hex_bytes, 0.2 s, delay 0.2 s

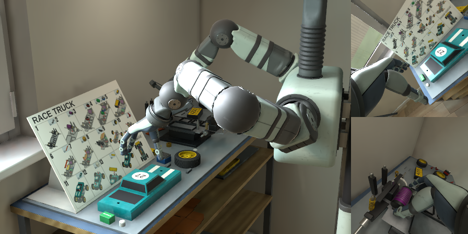R -41 675 1877, -44 86 25, 50 0 86, 46, tips 13 -1 105, 13 79 105, 5 36 62, -8 34 55. L -90 559 1249, -1 100 0, 88 1 -47, 81, tips 13 10 103, 18 -89 104, 3 -89 105, -11 -90 102. Base. Camera 772, 0 35 94, 100 1 0

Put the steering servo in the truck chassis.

7F97FC7008008008006D7800800800800800800800800800800800800800800800800800800000800800800800800800800800800800800800800800800
